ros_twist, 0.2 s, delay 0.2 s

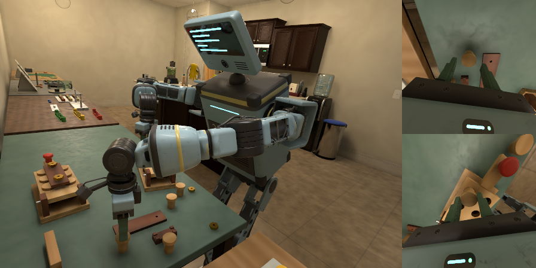R 393 -233 120, 0 0 -100, -88 -47 0, 36. L 657 156 79, 0 0 -100, -31 -95 0, 55. Base. Camera 831 620 512, -64 -71 -31, -76 64 10

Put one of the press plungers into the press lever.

right_twist: {linear: {x: -0.001, y: 0.000, z: -0.055}, angular: {x: 0.00, y: 0.00, z: 0.00}}
right_gripper: {position: 0.000}
left_twist: {linear: {x: 0.000, y: 0.000, z: 0.000}, angular: {x: 0.00, y: 0.00, z: 0.00}}
left_gripper: {position: 0.055}
cmd_vel: {linear: {x: 0.000, y: 0.000}, angular: {z: 0.00}}
